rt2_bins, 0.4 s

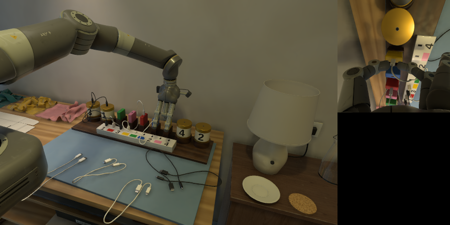R 799 -113 146, 12 2 -99, -99 -2 -12, 16, tips 0 -21 158, 30 122 160, 0 18 159, -30 117 163. Base. Camera -74 -423 627, 84 30 -45, 36 -93 4

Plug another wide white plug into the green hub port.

0 128 110 148 128 128 128 217 128 128 128 128 128 128 128 127 129 128 130 126 128 128 128
